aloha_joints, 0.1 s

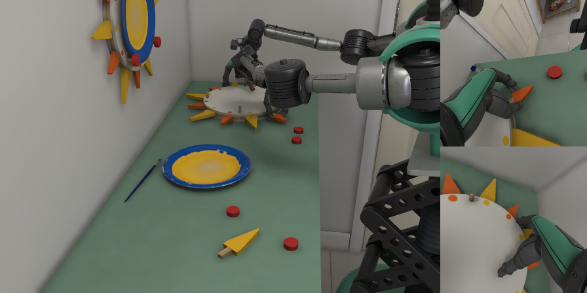R joints 73 29 -46 59 40 -79 31, 693 -272 35, -19 4 -98, 95 -23 -19, 96, tips 16 -12 123, 23 114 121, 6 106 125, -10 40 66, -22 39 60. L joints 90 0 -88 53 116 -76 -77, 495 -128 22, -3 1 -100, 56 83 -1, 23, tips 18 -28 124, 25 -66 125, 12 -66 125, -10 -43 56, -22 -42 51. Torso joints 192. Base. Camera 18 1131 603, 42 -78 -46, -89 -46 -3
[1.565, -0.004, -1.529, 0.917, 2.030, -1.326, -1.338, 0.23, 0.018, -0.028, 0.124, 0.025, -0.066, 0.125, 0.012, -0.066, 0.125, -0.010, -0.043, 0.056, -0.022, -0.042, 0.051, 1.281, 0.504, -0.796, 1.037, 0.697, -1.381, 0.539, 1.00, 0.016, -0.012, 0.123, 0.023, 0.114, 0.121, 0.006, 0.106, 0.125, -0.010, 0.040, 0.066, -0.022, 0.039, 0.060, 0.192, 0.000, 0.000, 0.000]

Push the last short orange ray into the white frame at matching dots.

[1.566, -0.012, -1.527, 0.900, 2.028, -1.323, -1.348, 0.07, 0.018, -0.072, 0.102, 0.021, -0.044, 0.117, 0.005, -0.042, 0.113, -0.010, -0.043, 0.056, -0.022, -0.042, 0.051, 1.280, 0.504, -0.796, 1.040, 0.701, -1.384, 0.537, 0.97, 0.015, -0.012, 0.124, 0.024, 0.102, 0.125, 0.006, 0.106, 0.125, -0.010, 0.040, 0.066, -0.021, 0.039, 0.059, 0.192, 0.000, 0.000, 0.000]
